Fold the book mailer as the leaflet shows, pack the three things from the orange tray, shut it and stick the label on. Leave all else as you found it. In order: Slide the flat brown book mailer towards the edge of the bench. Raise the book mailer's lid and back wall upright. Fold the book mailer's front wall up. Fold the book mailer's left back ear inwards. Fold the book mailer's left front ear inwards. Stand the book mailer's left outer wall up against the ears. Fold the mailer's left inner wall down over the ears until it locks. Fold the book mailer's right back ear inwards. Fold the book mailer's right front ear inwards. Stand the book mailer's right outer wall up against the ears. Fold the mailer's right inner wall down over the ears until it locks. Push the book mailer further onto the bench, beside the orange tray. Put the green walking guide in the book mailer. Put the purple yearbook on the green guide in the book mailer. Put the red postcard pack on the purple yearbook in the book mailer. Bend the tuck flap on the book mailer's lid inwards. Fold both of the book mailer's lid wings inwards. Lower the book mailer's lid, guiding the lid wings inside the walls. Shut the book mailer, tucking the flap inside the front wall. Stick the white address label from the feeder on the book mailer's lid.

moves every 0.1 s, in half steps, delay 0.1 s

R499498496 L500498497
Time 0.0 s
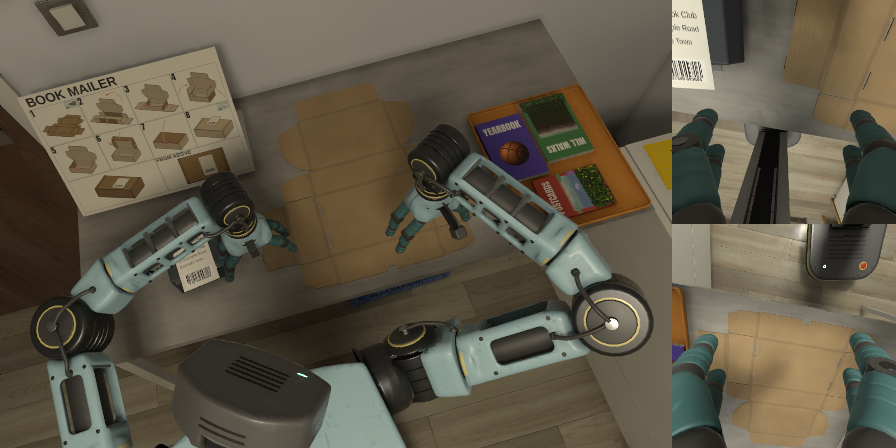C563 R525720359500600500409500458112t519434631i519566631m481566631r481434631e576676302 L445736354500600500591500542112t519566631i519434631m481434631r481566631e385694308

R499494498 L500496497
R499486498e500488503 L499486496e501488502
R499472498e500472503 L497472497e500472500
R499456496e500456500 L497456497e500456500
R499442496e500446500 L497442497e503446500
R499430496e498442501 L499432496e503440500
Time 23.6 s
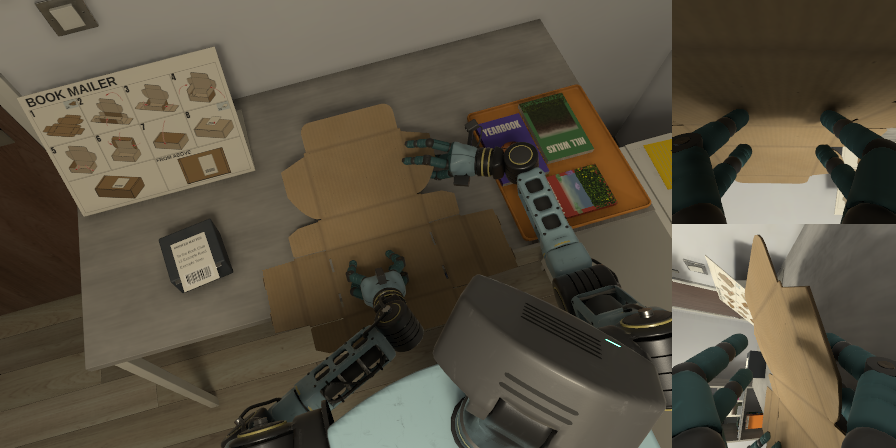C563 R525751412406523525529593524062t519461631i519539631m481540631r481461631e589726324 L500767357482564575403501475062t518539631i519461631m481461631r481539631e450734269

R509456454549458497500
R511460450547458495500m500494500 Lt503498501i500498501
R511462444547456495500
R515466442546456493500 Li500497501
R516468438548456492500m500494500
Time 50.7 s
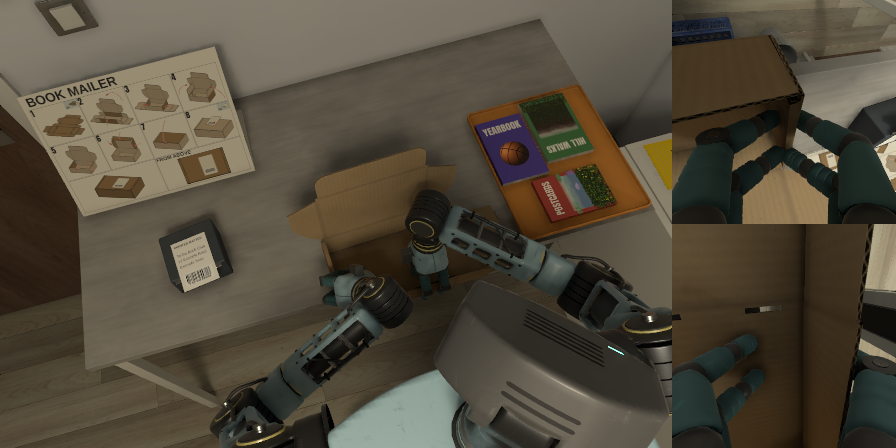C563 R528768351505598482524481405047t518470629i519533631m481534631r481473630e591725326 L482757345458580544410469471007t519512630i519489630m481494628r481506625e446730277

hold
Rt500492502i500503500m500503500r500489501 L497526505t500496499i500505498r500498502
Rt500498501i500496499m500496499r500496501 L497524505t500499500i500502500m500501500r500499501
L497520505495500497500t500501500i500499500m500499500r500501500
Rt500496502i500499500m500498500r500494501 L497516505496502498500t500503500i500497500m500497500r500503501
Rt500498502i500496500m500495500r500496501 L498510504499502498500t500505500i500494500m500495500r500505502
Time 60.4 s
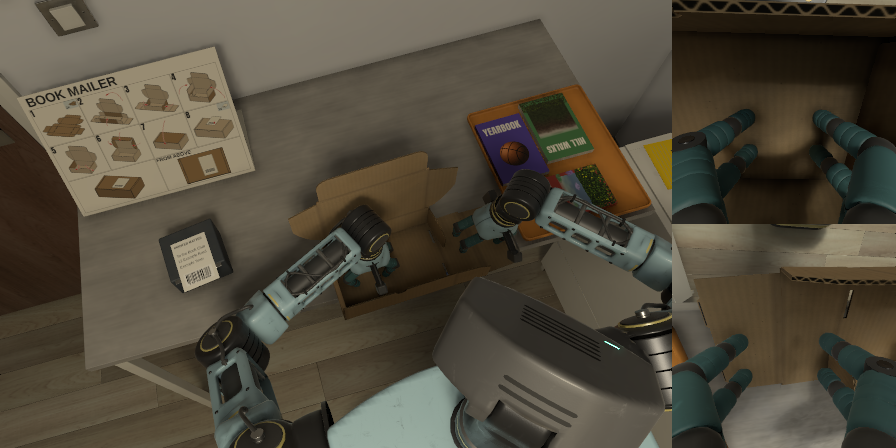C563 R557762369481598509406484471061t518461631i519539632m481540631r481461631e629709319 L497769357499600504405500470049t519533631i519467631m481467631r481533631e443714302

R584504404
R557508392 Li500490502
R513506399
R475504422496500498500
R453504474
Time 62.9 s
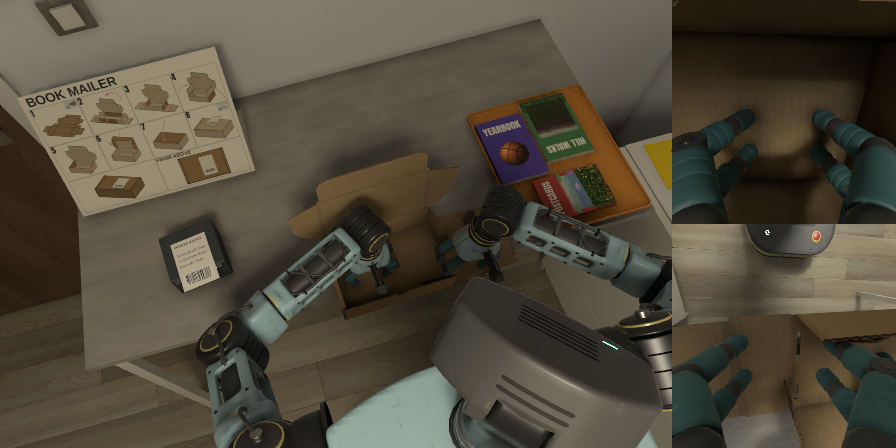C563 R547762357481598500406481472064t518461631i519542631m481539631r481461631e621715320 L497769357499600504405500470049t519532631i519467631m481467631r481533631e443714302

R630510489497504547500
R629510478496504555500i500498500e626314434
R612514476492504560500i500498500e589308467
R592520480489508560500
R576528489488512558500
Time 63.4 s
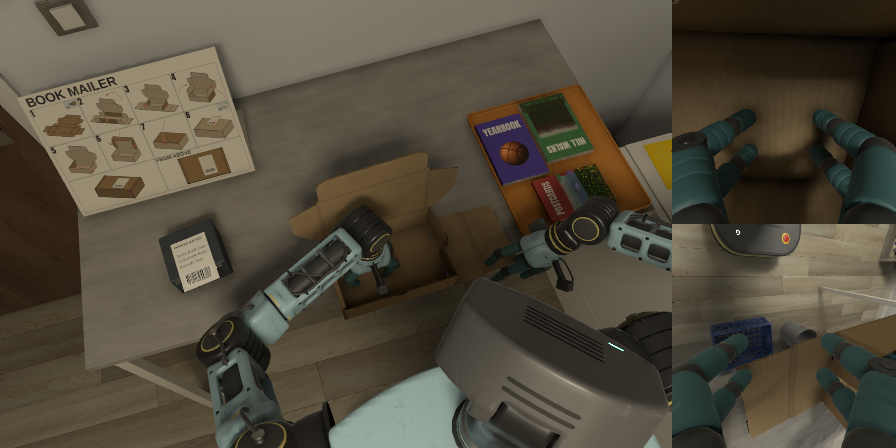C563 R570764352448585496418449475063t518461631i519540631m481539631r481461631e646688306 L497769357498600504405500470049t518533631i519467631m481467631r481533631e443713302

R567536494488514558500
R554550497489514556500
R537564495489512556500 Lt499500500
R519578495490510552500
R503588495489508547500 Li500487502
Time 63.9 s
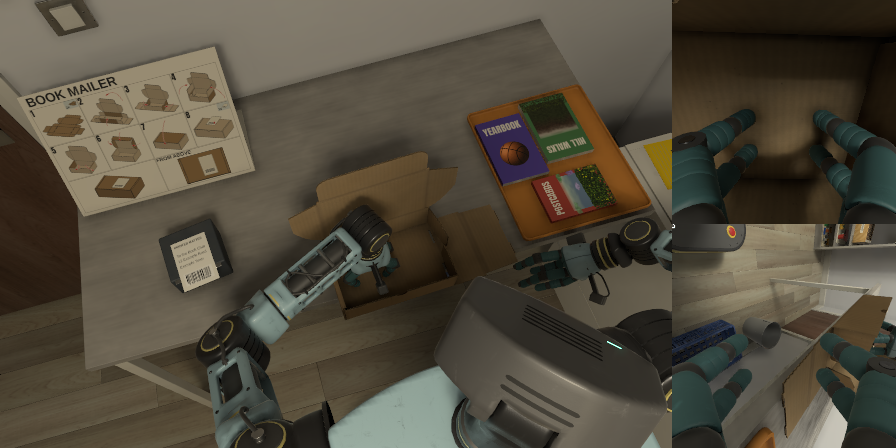C563 R581772350419559495442419486062t518461631i519539631m481539631r481461631e648686302 L497769357498600504405500470049t518533631i519468631m481467631r481533631e443713302

R492590499490506542500 Lt500500501
R484582508491506536500
R476556530493504526500
R471528547 Lt500499501i500486502
R477492545498500501500
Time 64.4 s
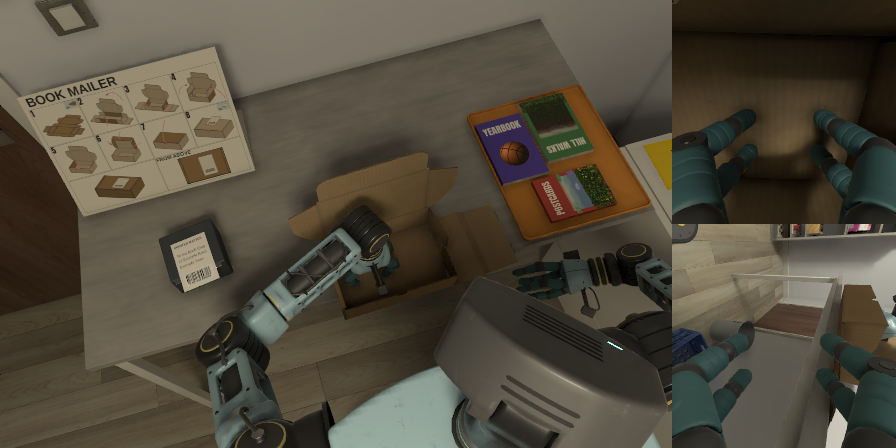C563 R580787352406534496466406493062t518461631i519539631m481539631r481461631e634714298 L497769357499600505404500470049t519533631i519468631m481467631r481533631e442713302

R484462528499496496500
R493434513501492489500e545448502
R494416505502488483500e559426503
R487406503504482479500e560414511 Lt499500501i500486501
R477402500504478476500e552412520
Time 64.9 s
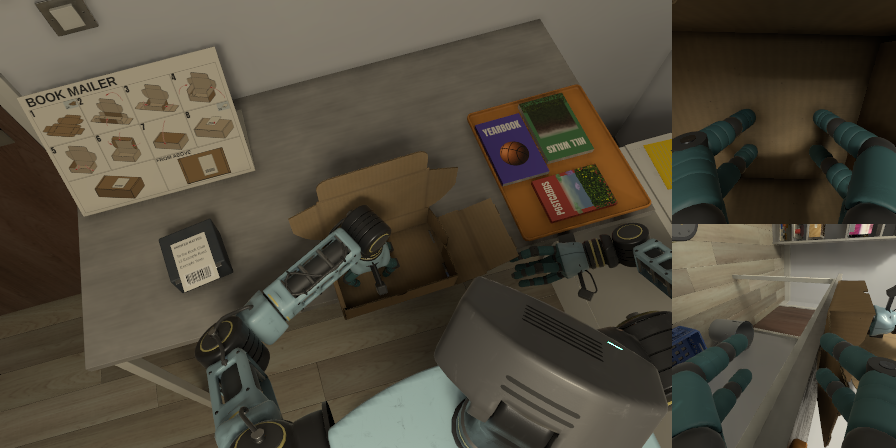C563 R578777356409540492461408491062t518461631i519539631m481539631r481461631e636710301 L497769357499600505404500471049t519533631i519468631m481467631r481533631e442713302

R468400498505474475500e541414526
R459402500508472475500e531420529 Li500485501
R454416504520468481500
R452434511533464486500m500502501
R451450519541460493500m500503501
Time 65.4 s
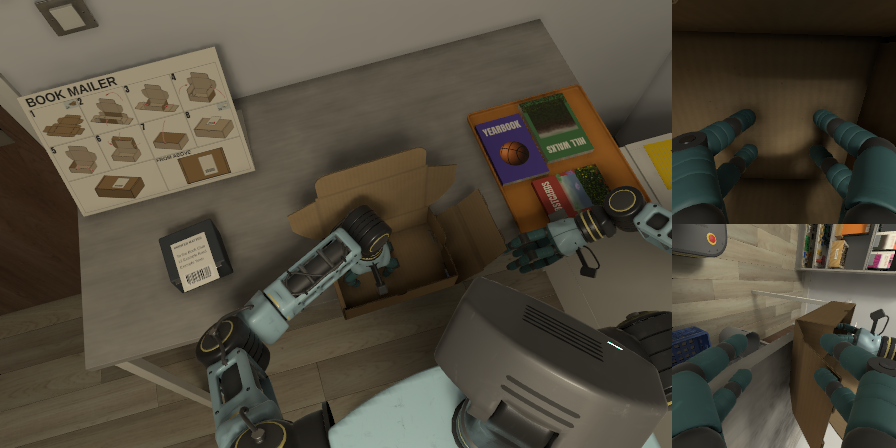C563 R571758356419556480449417476062t518461631i519539631m481537631r481461631e645694306 L497769357499600504404500470049t519533631i519467631m481467631r481533631e443713302

R446460526540462496500
R432464534534470498500m500504500
R419468540525480495500
R405472538508500491500
R400480532491518486500
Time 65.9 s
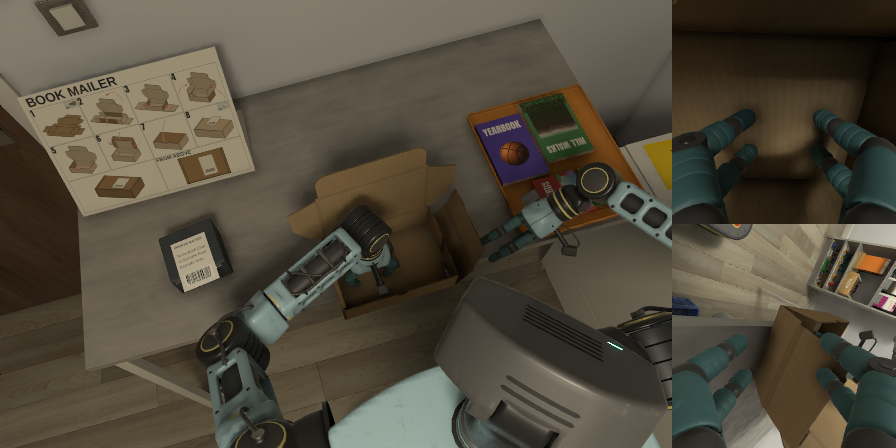C563 R559751361426564477454428447062t518461631i519539631m481539631r481461631e641697311 L497769357499600504404500470049t519533631i519467631m481467631r481533631e443713302

R406490517480532485500
R416498504476538483500
R428506494473540483500 Li500485501
R437512489475538482500
R448518490487528474500
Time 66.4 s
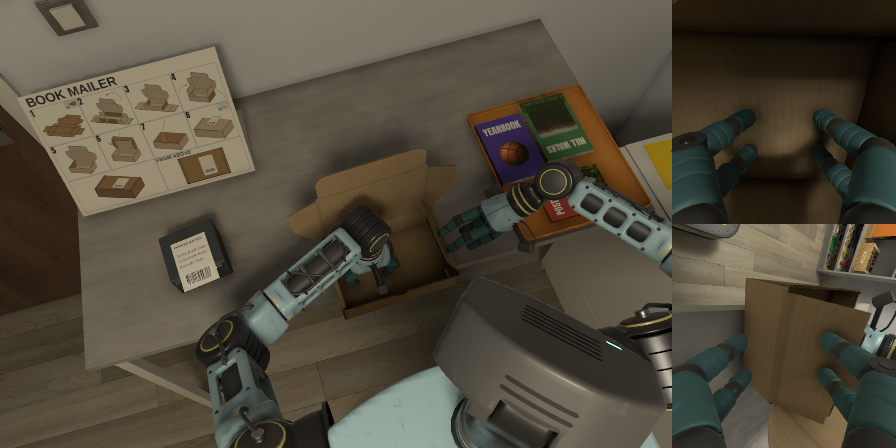C563 R542749364430569484437429469062t518461631i519539631m481540631r481461631e633704318 L497769357499600504404500470049t519533631i519467631m481467631r481533631e443713302

R458522493501518466500i500499500r500501500
R468528498509508457500t500506500i500492500m500491500r500510500
R473530499513504453500t500514498i500480497m500478497r500521497
R479534499515502452500t500522495i500468492m500467492r500532492 Li500484501
R484538500516500453500t500501501i500499501m500499500r500499501 Lt499501501
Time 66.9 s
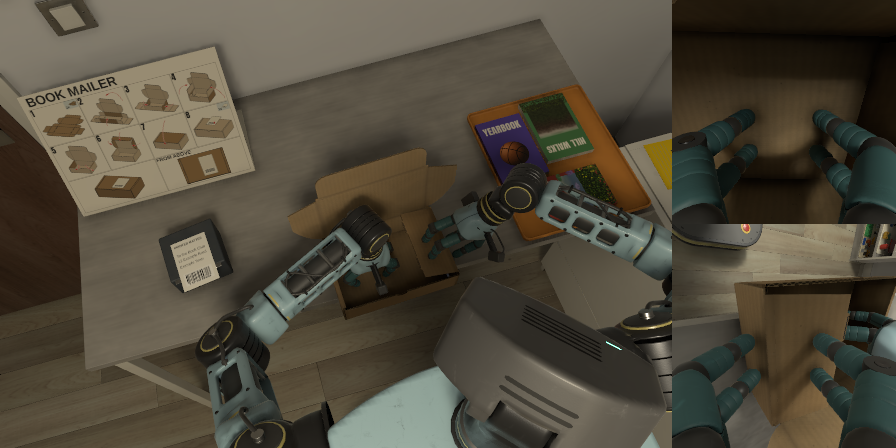C563 R535754362448585490419447476042t518471630i519529630m481528630r481474630e627707323 L497769357499600504404500470050t519532631i519467631m481467631r481533631e443713302

R487536500516500459500t500494502r500491502
R484536500512500464500t500490502i500515503r500487503
R490532500511500466500t500496500i500511501r500492501
R496528501510500468500t500505500i500503501m500497500r500504500
R500524503509500470500t500507499i500488499m500490498r500511498 Lt499502501i500485502
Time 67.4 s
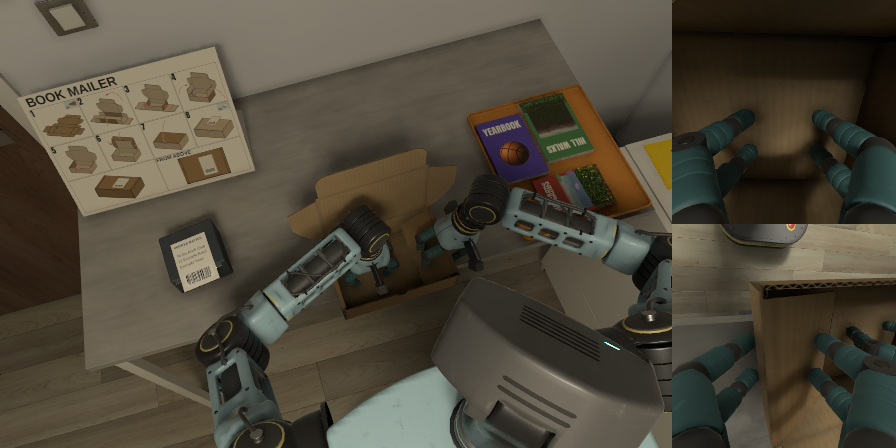C563 R533761362472596499408473472051t518467631i519535631m481531631r481467631e618710329 L497769357499600504405500470050t519532631i519466631m481467631r481533631e443713302

R503524503509500472500t500506499
R503522503509500472500t500504499i500488498m500491499r500508499
R503520503508500475500i500494498 Lt499502501
R503518503507500477500t500503499i500496499r500505499
R504516505505500481500i500494499m500495499r500506499 Li500485501
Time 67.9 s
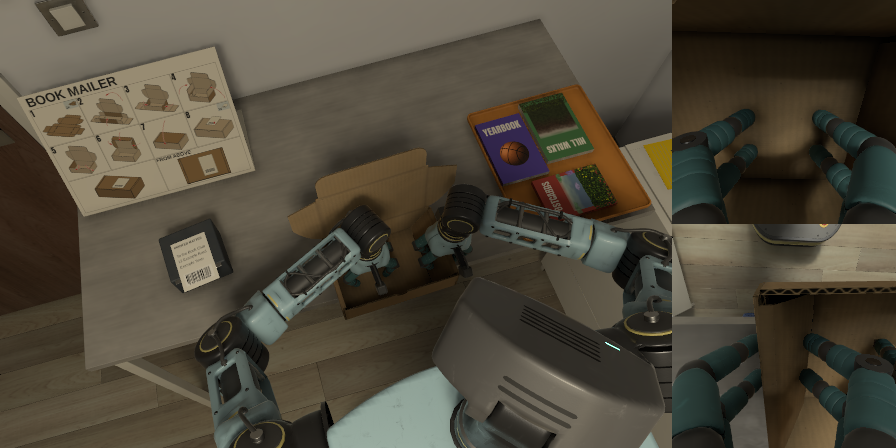C563 R534765362490599505405492471033t518475630i519524630m481522630r481476630e611712333 L497769357499600505405501470049t519532631i519467631m481467631r481533631e442713302

R505514503505500483500t500506499i500490498m500491498r500510498
R507510505503500487500t500507500i500489498m500490498r500511498 Lt499503501
Rt500507499i500489497m500489497r500512497
R507504505500500497500t500506499i500489497m500489497r500512497
R509504505t500506498i500487496m500487496r500513496
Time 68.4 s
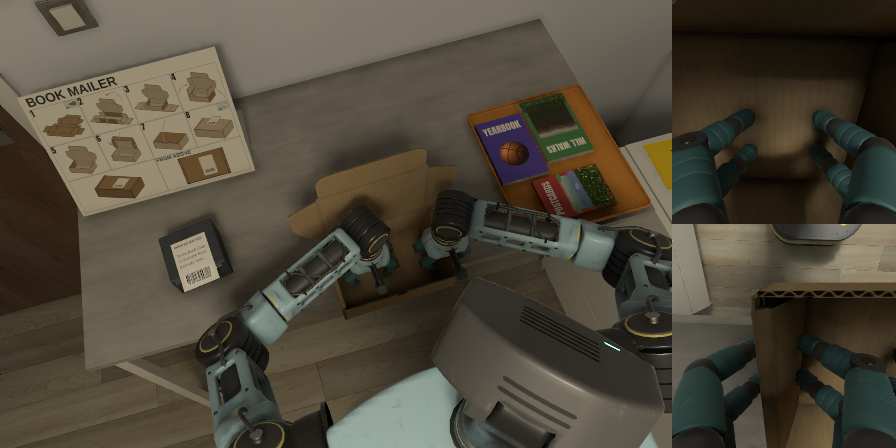C563 R535766363500600507404502471022t518481629i519519629m481517629r481481630e607712334 L497769357499600505405501470049t518532631i519467631m481467631r481533631e443713302

R509504505500500503500t500507498i500487496m500487496r500514495
R511502507t500507498i500485495m500485495r500514495
R512502506i500484494m500483494r500515494 Lt499504501
R512502506498500501500t500507497i500482493m500482492r500516493
Rt500508497i500480492m500480491r500516493
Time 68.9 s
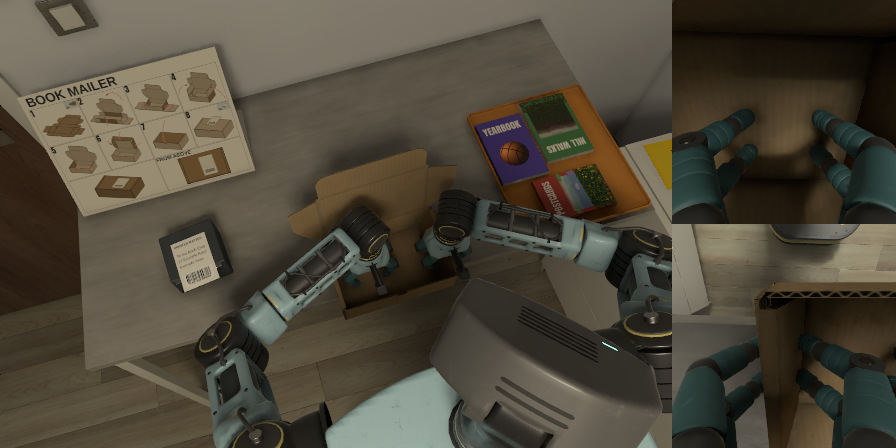C563 R536766363498600507404500471019t518483629i519519629m481518630r481483629e609712334 L497769357499600505405501470049t518532631i519466631m481467631r481533631e443713302

Rt500508497i500479491m500479491r500517493 Lt499505501
Rt500509497i500478491m500478490r500518492 Li500487500
Rt500509496i500477489m500477489r500519491
Rt500509496i500477489m500477489r500519491 Lt499506501
Rt500509496m500479490r500519491 Li500487501
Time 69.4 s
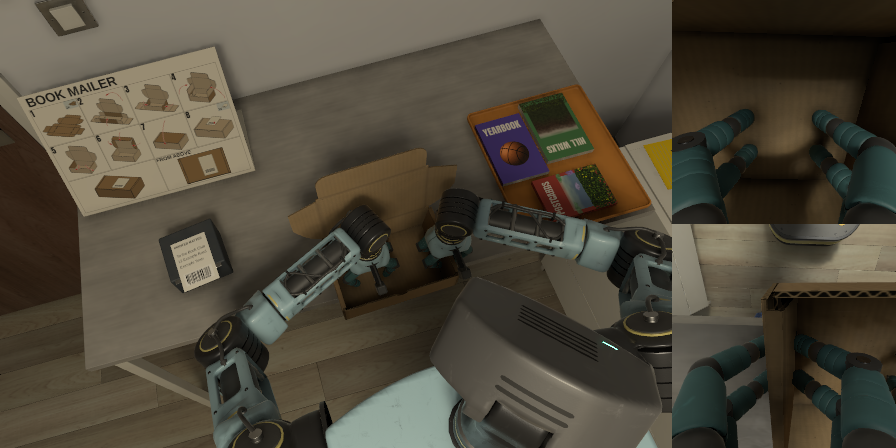C563 R536767363498600507404500471009t518487628i519512628m481512628r481487628e609712334 L497769357499600504405500470050t518532631i519467631m481467631r481533631e443714302

Rt500511496i500483492m500481491r500521490 Lt499505502
Rt500512496i500482491m500480490r500522489
Ri500480490m500479489r500523488
R501498502501498502500t500509497i500484493m500482491r500519491
R501490502511498504500t500505498i500488495m500487494r500514494
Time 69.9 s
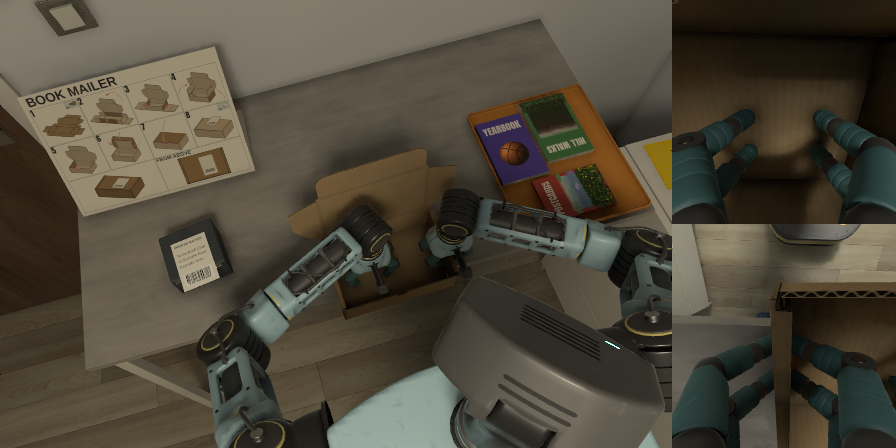C563 R537767363498600507404500471004t518489628i519509627m481509628r481489628e609712334 L497769357498600504405499470050t518533631i519467631m481467631r481533631e443713302

R502482499525500508500t500503499i500491497m500490496r500511496 Li500486502
R505470496539500513500t500502500i500494498m500492497r500508497
R505460493551500515500t500501500i500495498m500493497r500507497
R504456492558500517500t501500500i500495498m500493497r500505497
R504456489561498518500t500499500i500495498m500493497r500504498 Lt500505501
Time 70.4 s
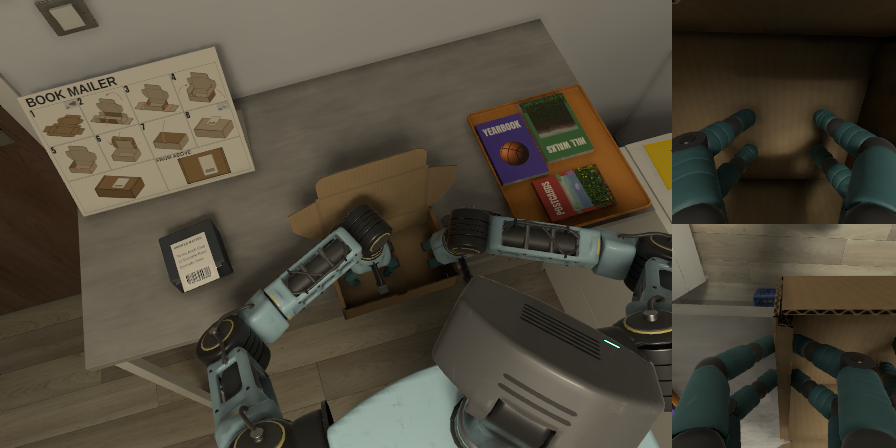C563 R537763363492596528404501471006t518489629i519511629m481511629r481489629e615711331 L497769357498600504405500470050t518533631i519467631m481467631r481533631e443713302

R503456487562498516500i500496498m500494497r500503498
R503458487560498511500m500496498
R498466488552496497500i500497498 Li500485501
R494480492540496480500t500502500i500494498m500496499r500504499
R491492495532498466500i500494499
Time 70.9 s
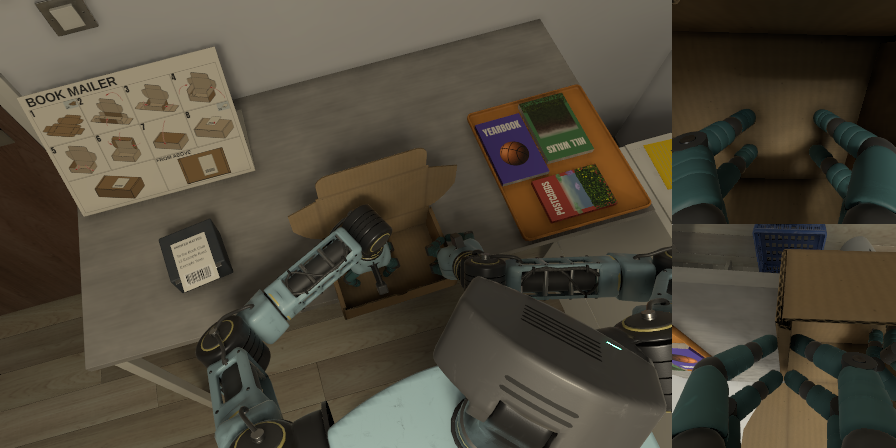C563 R537754361487577563405507471008t518488629i519512629m481507627r481491627e621711325 L497769357499600504404500471050t519533631i519467631m481467631r481533631e443713302

R490498498527498460500
R492508499518500468500t500503500m500498500r500502500
R496516501i500494498
R498522501501500492500t500504499m500497500r500503500 Lt499505501
R500526503496502495500t500505498e493500503
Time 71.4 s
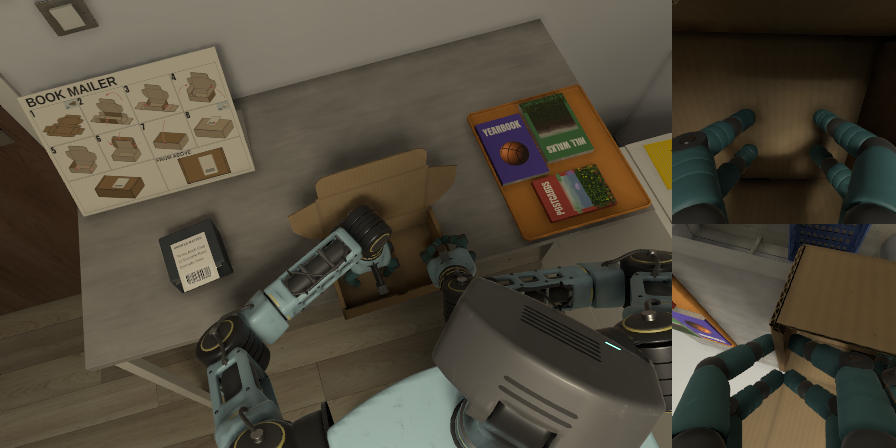C563 R536755361501568573409530473007t519487630i519510629m481506628r481492628e612717327 L497769357499600504404500471050t519533631i519467631m481467631r481533631e443713302

R499524506489502496500m500497499e492500506
R499520506486504496500
R499518506481506495500
R499520508477506493500
R499520508472508491500 Li500485501
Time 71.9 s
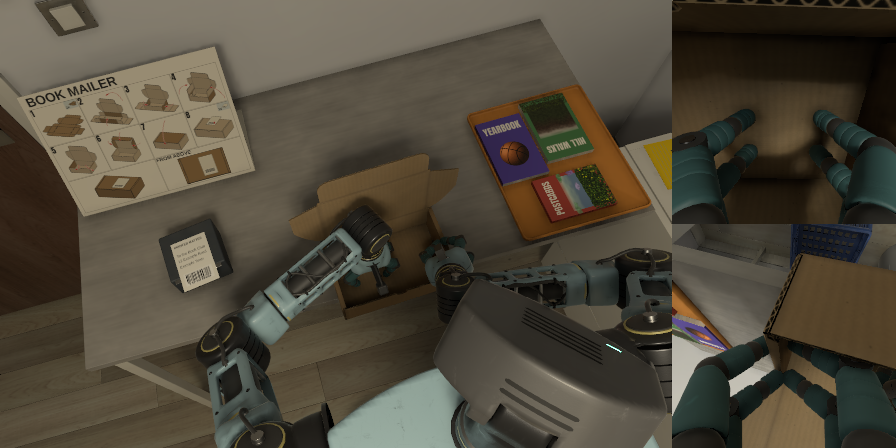C563 R536757361505572569409531473006t519488630i519510629m481506628r481493628e610717328 L497769357498600505405500470050t518533631i519467631m481467631r481533631e443713302

R500522510471508493500
R499522508475506495500 Li500485501
hold
hold
hold
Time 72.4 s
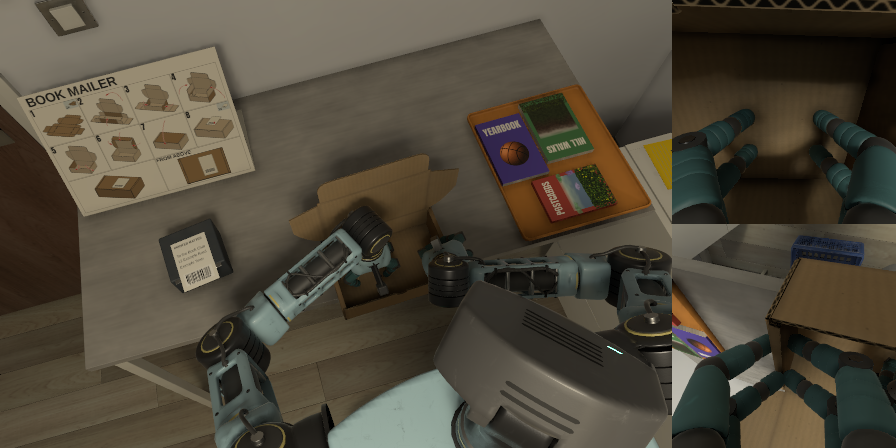C563 R536756361510580560409531474007t519487630i519510629m481506628r481493626e607717329 L497769357498600505405500470050t518533631i519467631m481467631r481533631e443713302

Lt500505501
hold
Rt500503499i500496498m500498499r500502501
R501522507494500499500t500501500i500499500m500499500r500501501
R502518506t500499500i500501500m500501500r500499500
R501512504497498500500t500497500i500503500m500503500r500497501 Lt501505500
R501508504t500495500i500505500m500505500r500495502 Li500486501
R501502504t500491500i500510501m500513501r500487505
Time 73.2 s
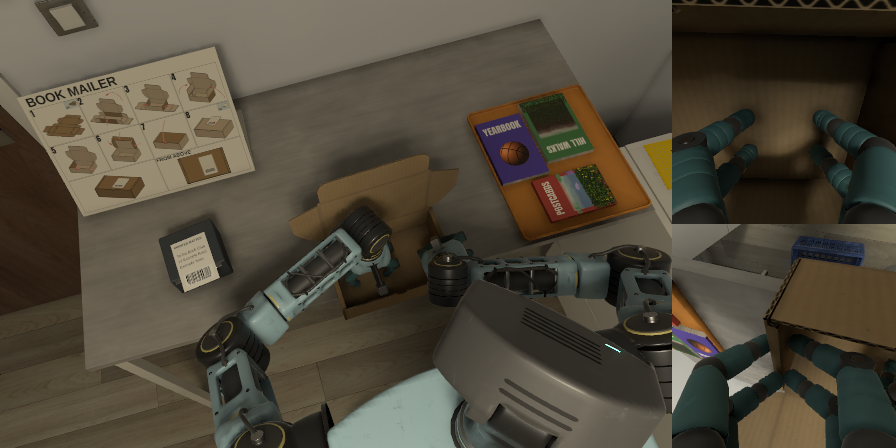C563 R536757361510579560409532473011t519485630i519512629m481508628r481491624e606717330 L497769357499600505404500471050t519533631i519467631m481467631r481533631e443714302

R502498506494500502500t500493500i500509501m500513502r500482506 Lt500505501
R503488507478504510500t500496501i500507501m500510502r500482506
R503476510459508516500m500506502r500494503
R504472512443510518500r500500501 Lt500505502
R504472515437510518500r500503500
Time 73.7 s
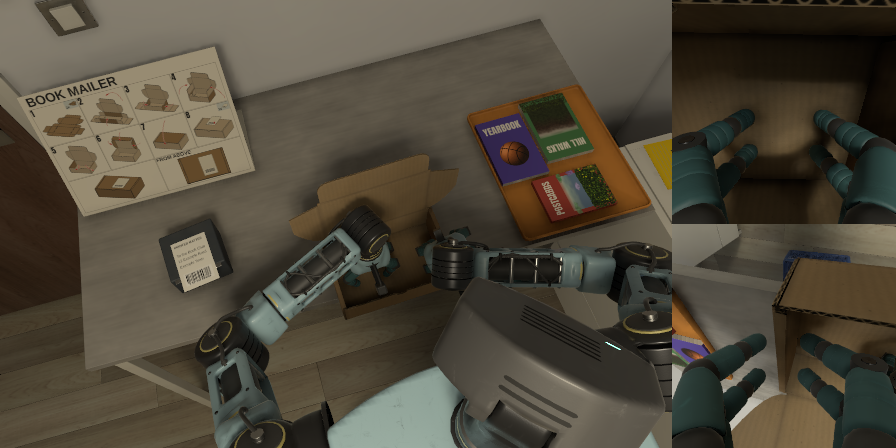C563 R537755362507587548407523472028t519477631i519522631m481521631r481475631e608716330 L497769357499600505404501471050t519533630i519467631m481467631r481533631e442714302

R503476516432508514500m500501500
R504478517432506511500e490476526
R516480520444504507500e504464530
R530484522460502504500e521456526 Li500486501
R529502517476502502500e525464518
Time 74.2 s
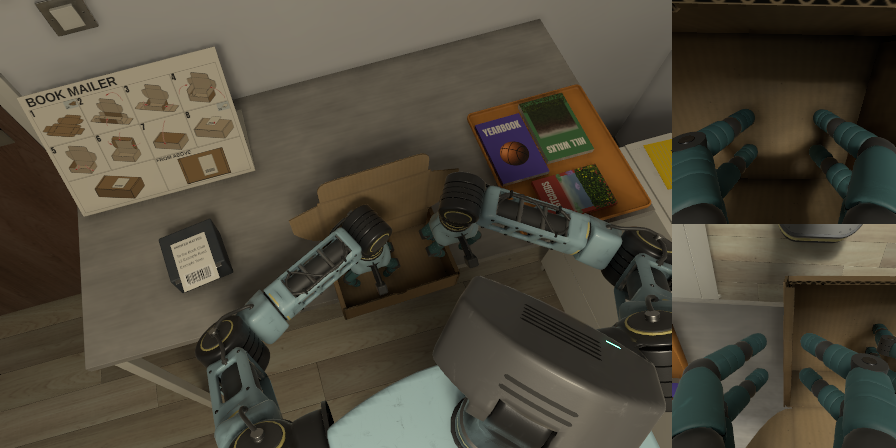C563 R538750364501600508404503471029t519477631i519522631m481523631r481477631e608712334 L497769357499600504404500471050t519533631i519467631m481467631r481533631e443713302

R522520511e519480508 Li500487501
R509534505e510494500
R503536503
R500526503
R501520502t500494500i500507501m500507501r500495500 L497524500
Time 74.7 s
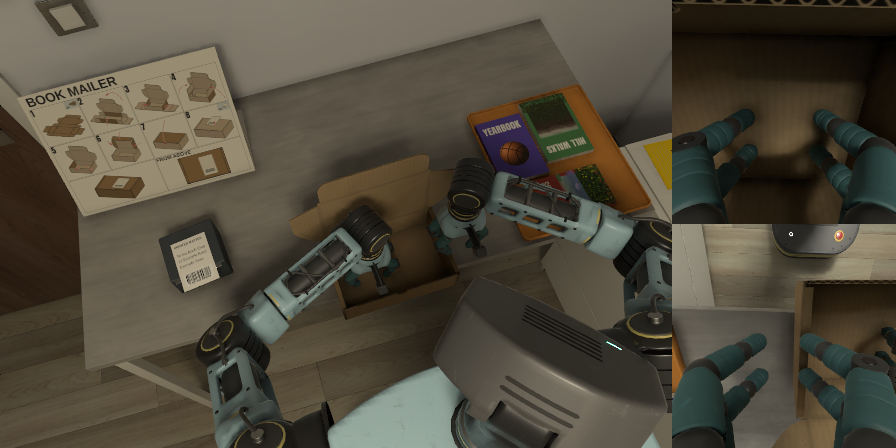C563 R541753365499600500404499471028t519477631i519521630m481522630r481477631e611708336 L497769357499600505404500471050t519533631i519467631m481467631r481533631e443713302

R503498503t500482500i500523501m500522501r500483500 L497500500
R501476502500500497500t500478500i500533500m500532500r500478500 L497470500
R489466496504500499500i500534499m500534499 L495432497i500488501
R477460488508500501500i500513499m500514499 L491394489t500500499i500497500m500503500r500497500
R467468478513500503500i500499500m500499500 L482378478503506500500t500485497i500524497m500520496r500480496
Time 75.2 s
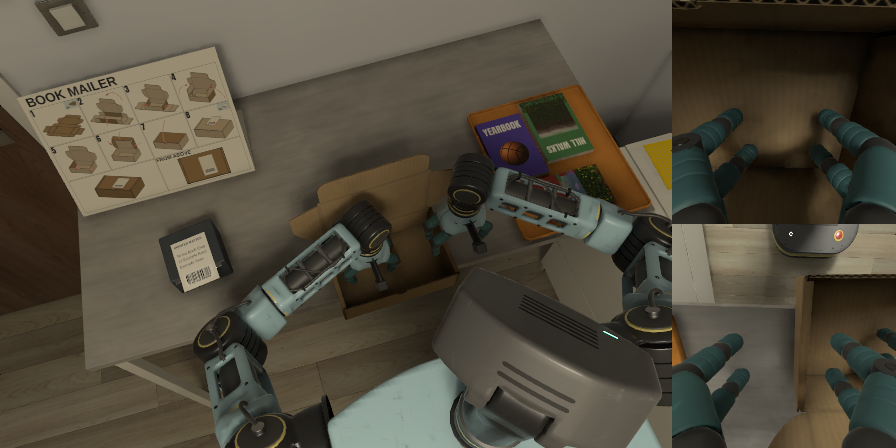C563 R541750366499600500404499471080t519455631i519552630m481551630r481457631e611708336 L497764358498600505404500470066t519538632i519455632m481467631r481533631e442713302

R460480476515500503500i500493501 L469380474503512500500t500500499i500501499m500496500r500505500
R451492481515500503500m500495501 L439400467507530499500i500502499
R440500487514500504500 L408420459510546500500t500504500i500499499m500490501r500510501
R426506491514498504500m500498500 L384434452514558499500t500503500i500500499m500494500r500506500
R415512494515498506500 L375440447516564500500m500497500r500503500
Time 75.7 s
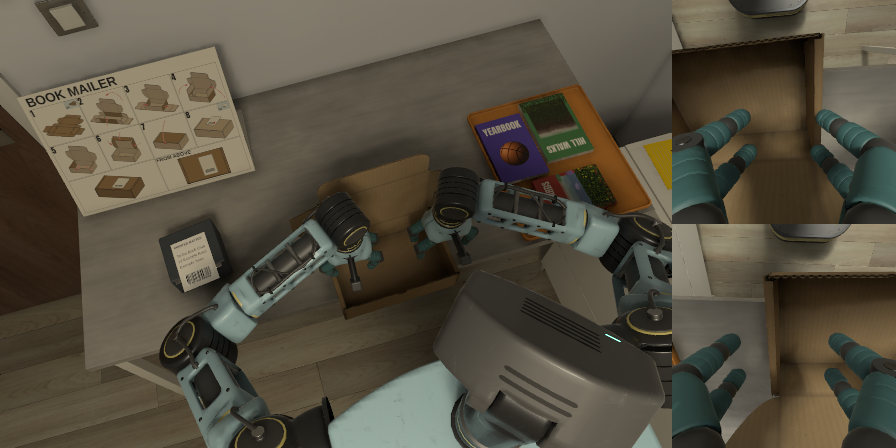C563 R532747363497599510404500471076t519454631i519547631m481547631r481454631e606709338 L487743352500599511401502487055t519535631i519464631m481466631r481534631e431706300

R418526500518500506500 L372442444516568500500i500499500
R430544505521500506500 L379446446516564500500
R445560511522500508500 L413460460511548501500
R456568515522500508500 L451476475
R468568521522500508500
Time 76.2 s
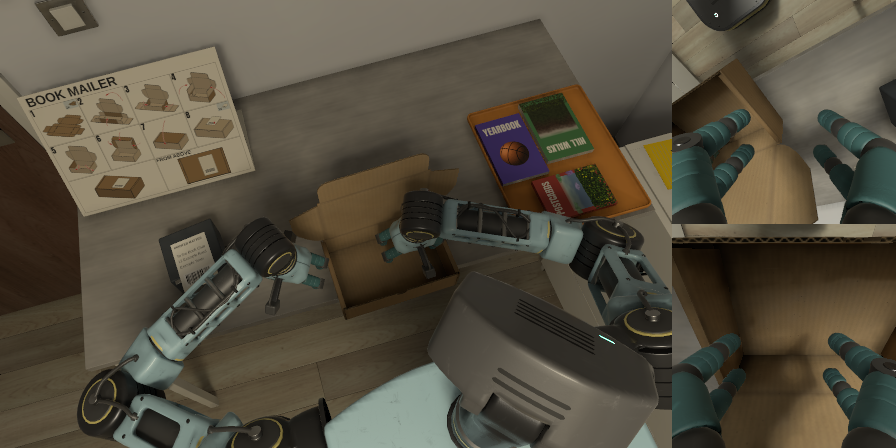C563 R517754364494597522404501471076t519454631i519547631m481546631r481454631e595712339 L464733343508598520404502527058t519537631i519463631m481464631r481537631e410695279

R475562526522500508500 L495496497501506502500
R473546524525500508500 L490494500502518506500
R470528524526500510500 L480490501505532509500
R480512539522500508500 L472486500506544513500
R495504561512502506500 L466484499507550515500
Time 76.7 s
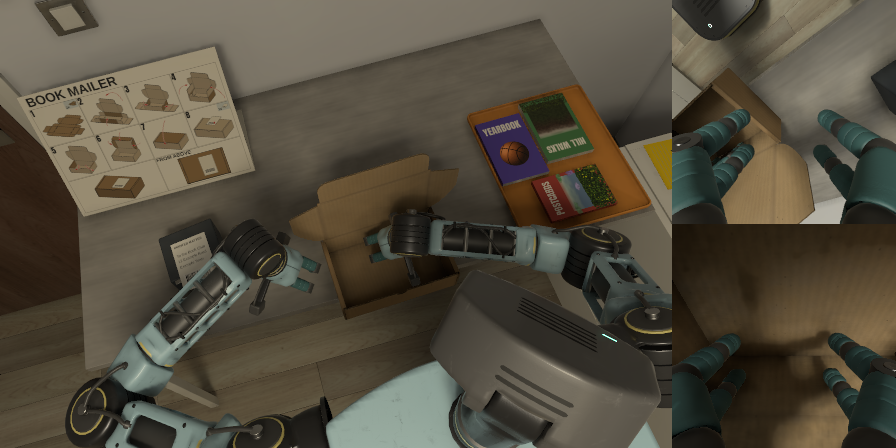C563 R510764370490592537404501472076t519454631i519546631m481546631r481454631e592715336 L461731343507597521408498540058t519537631i519463631m481464631r481537631e407692275

R509502581 L467484501507552515500
R516500590501504502500 L467484501507552515500
R519500593 L468484502510552515500
R519498593501504502500 L467482501510552515500
R519498590503504500500 L468482498508552516500
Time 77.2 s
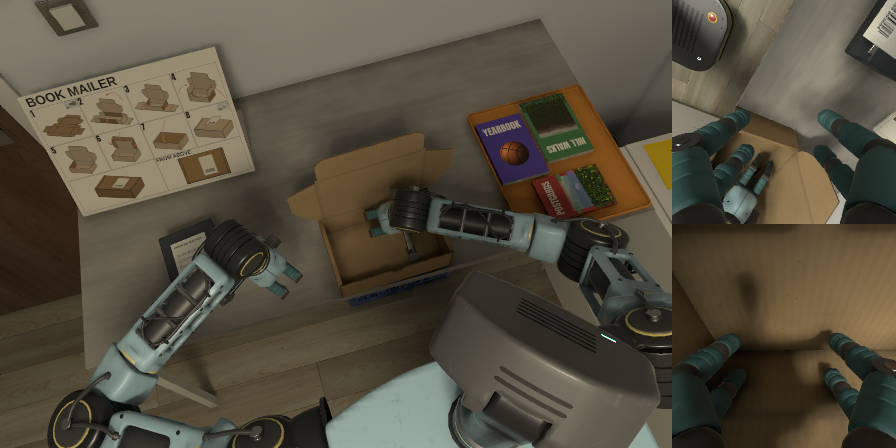C563 R512765386489591540404500473076t519454631i519546631m481546631r481454631e590713339 L454728344506597524429487569058t519537631i519463631m481464631r481537631e405688271

R518498589503504500500 L468482498508554516500
R513498580 L467482501508554516500
R509498568 L470484501509550514500
R504498543 L477488500506536511500
R502498522
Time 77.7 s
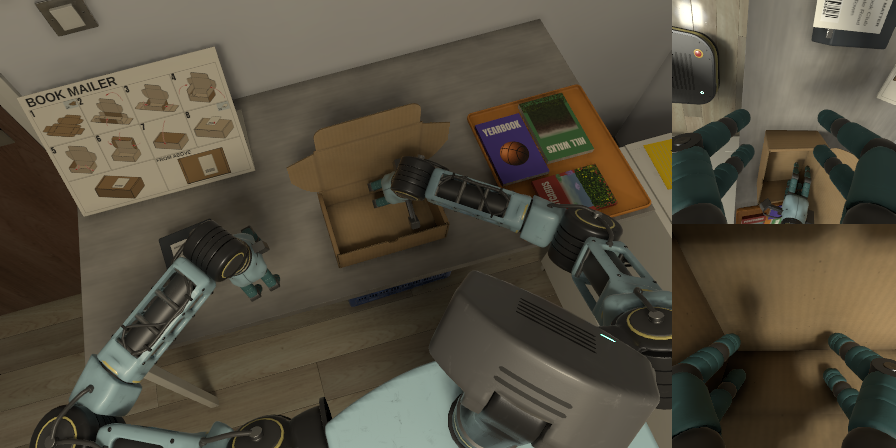C563 R514765403490591541403501475076t519454631i519546631m481546631r481454631e587709342 L447725344505596528460476588058t519537631i519463631m481464631r481537631e403683266

hold
hold
R503500500500502500500
hold
hold
R503498497
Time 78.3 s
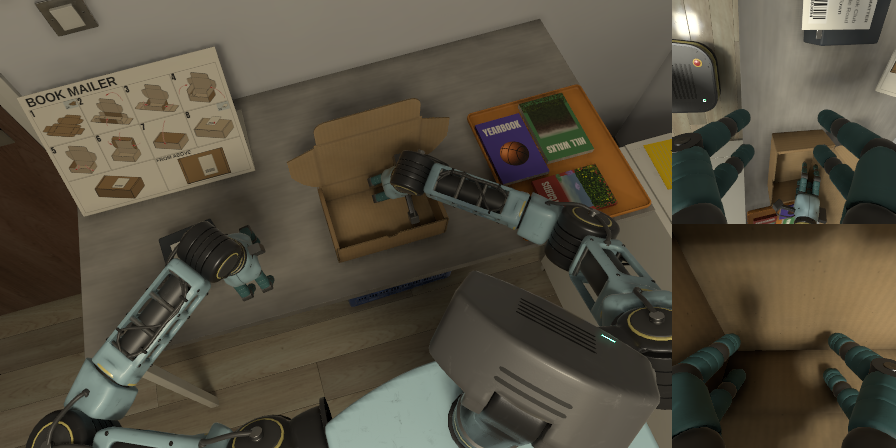C563 R514765405490591541403500476076t519454631i519546631m481546631r481454631e585709342 L446724344505596529465475590058t519537631i519463631m481464631r481537631e402682265

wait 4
L504498499
L506498498
R504500499
hold
hold
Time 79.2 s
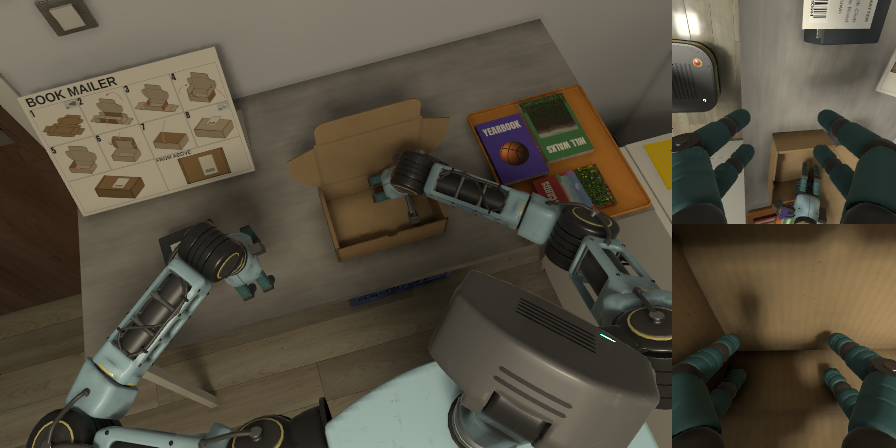C563 R514764405490591541403501476076t519454631i519546631m481546631r481454631e585709342 L446724344505596529465475590058t519537631i519463631m481464631r481537631e402682265

R502500499
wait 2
R492470481494498499500 L500500497
R481440461487498497500 L497500497500502500500
R473416447483498495500
R476408445482498494500 L495498497
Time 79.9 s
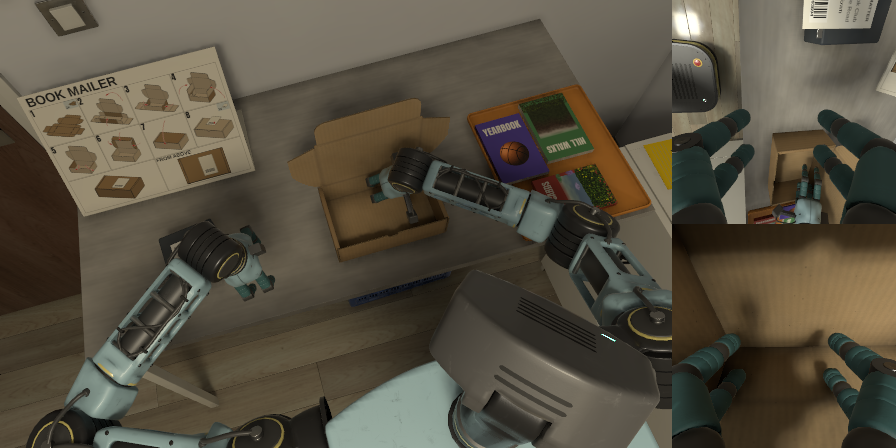C563 R513760401491592538403500475076t519454631i519546631m481546631r481454631e585708343 L446725344505596529465475590058t519537631i519463631m481464631r481537631e402682265

R507406451482490494500 L495498497
R546406458482480491500 L495498497500502500500
R586406466484470487500 L496498495
R614406472486464486500 L497498497
R626404475486462486500e596454507 L497498497
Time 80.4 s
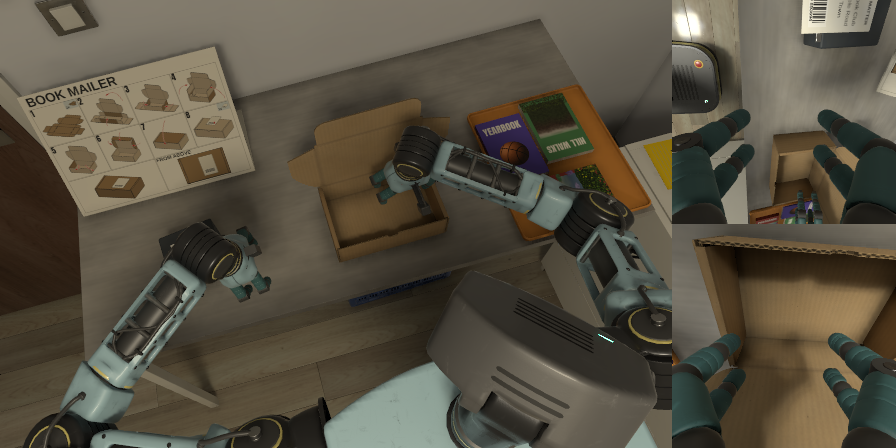C563 R518741392493596527406503465076t519454631i519546631m481546631r481454631e589703346 L444725344506596528466475591058t519537631i519463631m481464631r481537631e402681263

R632410478486464486500t500493500i500506500m500506500r500493500 L495498497500502500500
R634438497484476487500t500482500i500518500m500518500r500481500 L495498497
R635472517484490490500t500481500i500519500m500519500r500481500 L495498497
R638506537482506494500 L495500497500502500500
R640528552485518497500 L495500497
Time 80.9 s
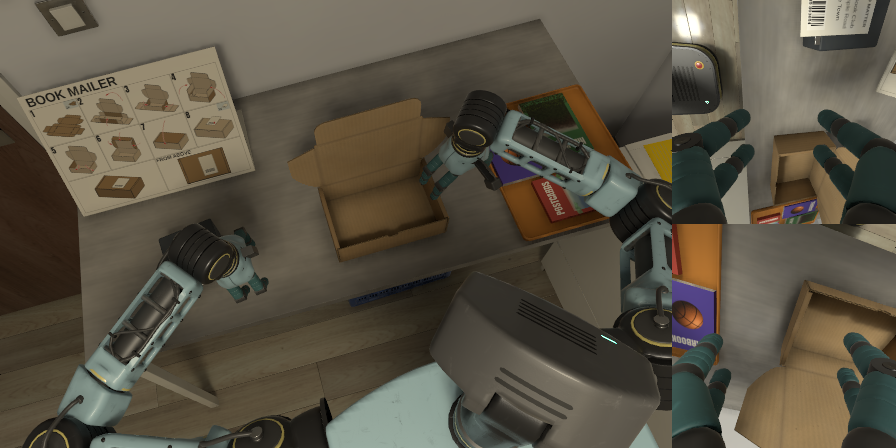C563 R544729391496599516415505448111t519436632i519563632m481562631r481437632e608695345 L443724343506596528467475591058t519537631i519463631m481464631r481537631e402681262

R642540560486524499500 L495500497
R641546563487526497500 L493498495
R641548563487526497500 L493498495500502500500
R640546562487528497500 L493498495
R640546562487528497500 L493500495
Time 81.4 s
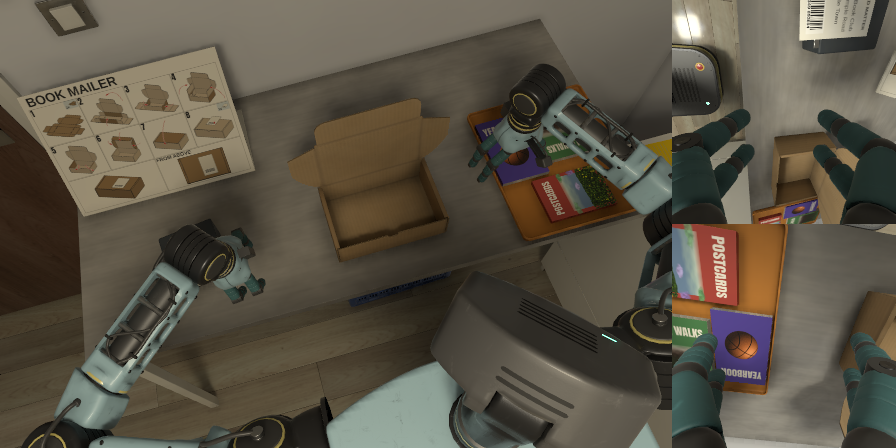C563 R572737403499600506407501462112t519434631i519566631m481566631r481434631e619693340 L442724343506596528468475592058t519537631i519463631m481464631r481537631e401680261

R633546559489526496500 L495500497500502500500
R598534542493518498500
R556518521
hold
hold
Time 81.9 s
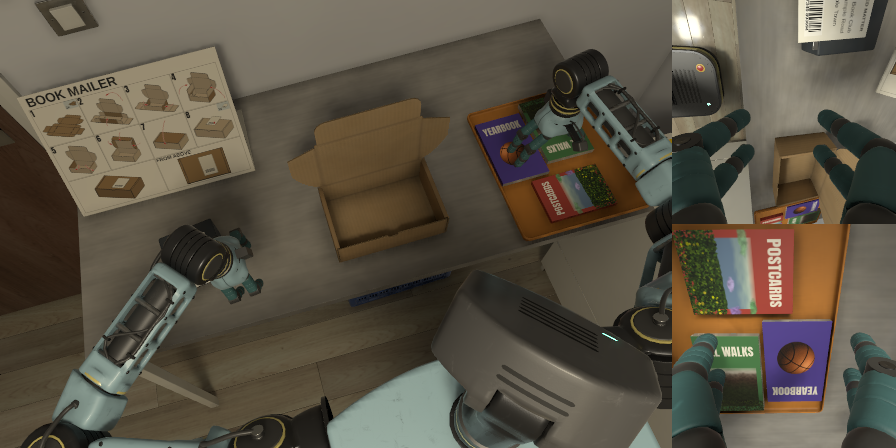C563 R592745412499600500403499475112t519434631i519566631m481566631r481434631e620692340 L441724343507596528469475592058t519537631i519463631m481464631r481537631e401679260

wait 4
R499498498
hold
R499498498
hold
hold
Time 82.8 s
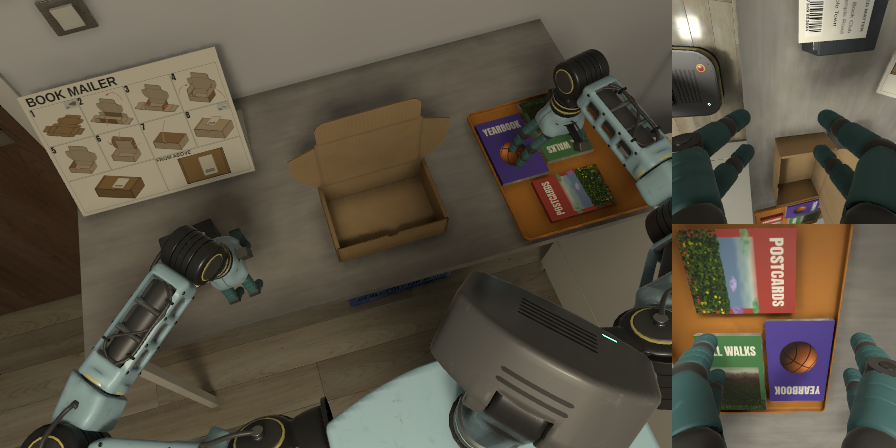C563 R593744412500600500403500475112t519434631i519566631m481566631r481434631e620692340 L441724343507596528469475592058t519537631i519463631m481464631r481537631e401679260

B503497500
B510489500
B521477500
L505500506 B530467501
B535462501
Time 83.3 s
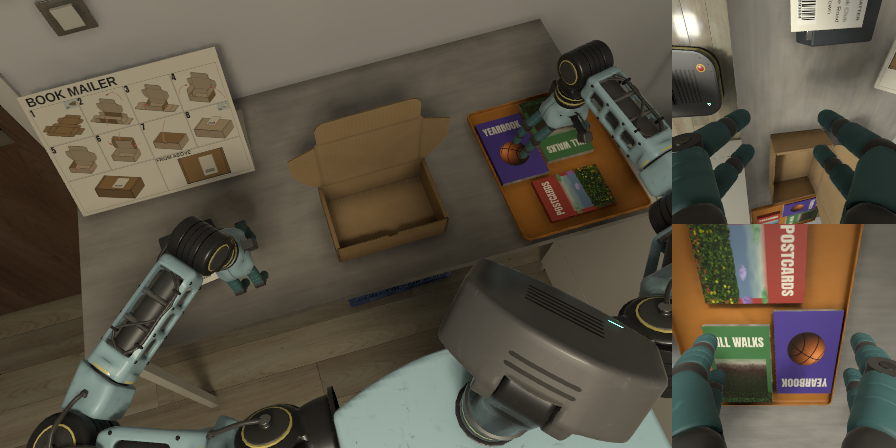C563 R596743418501600501403501475112t519434631i519566631m481566631r481434631e623692346 L445724349507596529469475592058t519537631i519463631m481464631r481537631e405680266

B535461500
B531465500
B524474501
B513486500
hold
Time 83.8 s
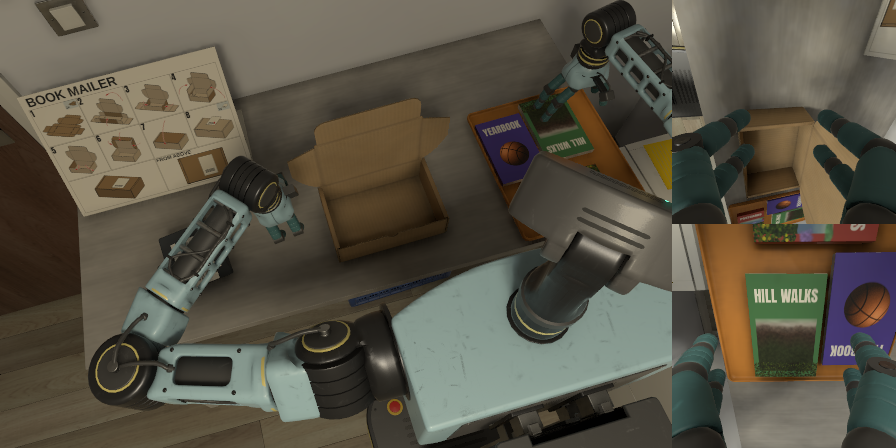C563 R611745441500600500403500475112t519434631i519566631m481566631r481434631e637692367 L460724371506596528469475592058t519537631i519463631m481464631r481537631e419679286

hold
hold
hold
L505500506
hold
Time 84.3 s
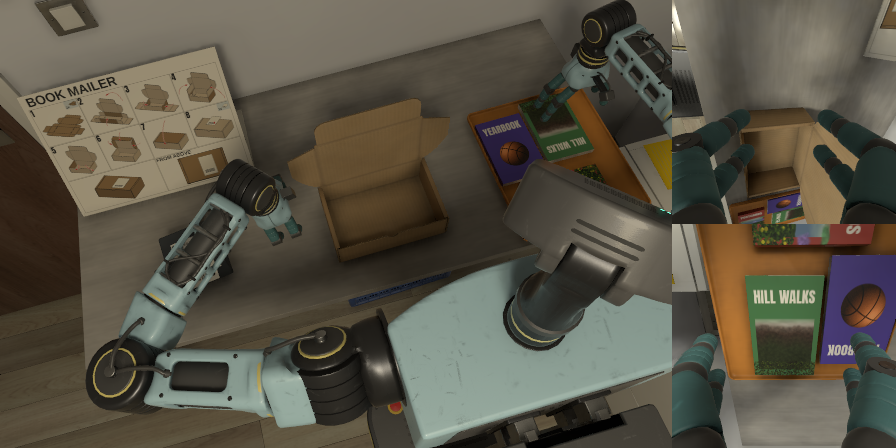C563 R610744440500600500403500475112t519434631i519566631m481566631r481434631e637692368 L458724370507596528469475592058t519537631i519463631m481464631r481537631e419679287

hold
hold
hold
hold
hold
